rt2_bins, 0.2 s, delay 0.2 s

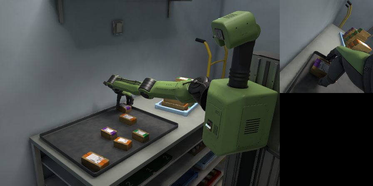R 258 -802 803, 4 -7 -100, -88 -48 0, 70, tips 15 4 124, 21 90 125, 4 89 125, -12 90 122. Base. Camera 614 663 1438, -29 -90 -34, -95 30 2

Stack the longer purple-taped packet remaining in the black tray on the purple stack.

0 128 128 126 128 128 128 66 128 128 128 128 128 128 128 128 128 128 128 128 128 128 128
